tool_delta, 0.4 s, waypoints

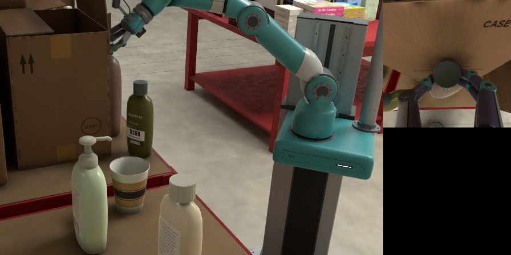R -218 408 1447, -68 65 -35, -46 0 89, 36, tips 0 -26 122, 10 25 122, -10 24 121. Camera 674, 2 41 91, 100 -5 0

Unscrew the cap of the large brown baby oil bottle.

R502498491494501506485t500525491i500480495m500482496
